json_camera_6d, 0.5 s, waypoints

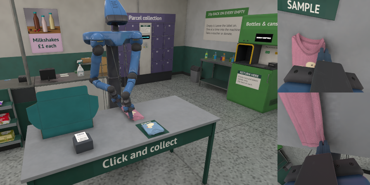R -197 148 1957, 37 81 46, -82 52 -25, 3. L -69 235 1713, 23 93 29, -87 33 -36, 4. Base. Camera 830, -1 -94 -34
{"right": {"position": [-0.197, 0.148, 1.957], "rotation": [0.439, 0.281, -0.854, -0.817, 0.521, -0.249], "gripper": 0.003}, "left": {"position": [-0.069, 0.235, 1.713], "rotation": [0.433, 0.175, -0.884, -0.873, 0.327, -0.363], "gripper": 0.004}, "base": [0.000, 0.000, 0.000]}

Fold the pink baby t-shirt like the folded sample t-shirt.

{"right": {"position": [-0.202, 0.152, 1.956], "rotation": [0.447, 0.279, -0.850, -0.825, 0.495, -0.272], "gripper": 0.000}, "left": {"position": [-0.074, 0.239, 1.711], "rotation": [0.433, 0.172, -0.885, -0.876, 0.311, -0.369], "gripper": 0.000}, "base": [0.000, 0.000, 0.000]}
